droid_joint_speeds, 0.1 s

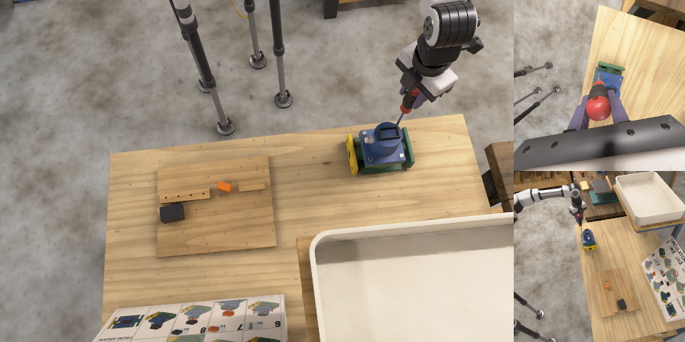R joints -58 109 94 80 70 89 -117, 798 172 232, 1 0 -100, 99 10 1, 32. Torso joints 670. Base. Camera 1072 -254 995, -34 6 -94, 43 90 -9

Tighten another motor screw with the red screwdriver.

[-0.02, -0.02, -0.04, 0.03, 0.01, 0.02, 0.32, 0.79, 0.000, 0.000, 0.000, 0.00]
